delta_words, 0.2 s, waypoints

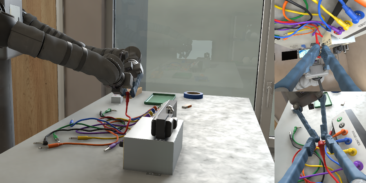R -33 241 1279, 23 45 86, 97 -3 -24, 25. L -24 255 1310, -1 52 -86, 95 -27 -17, 5. Camera 388, 0 18 98, 100 -2 0

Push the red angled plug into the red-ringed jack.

R right 0 tipaway 0 close 25 L right 0 tipaway 0 close 4
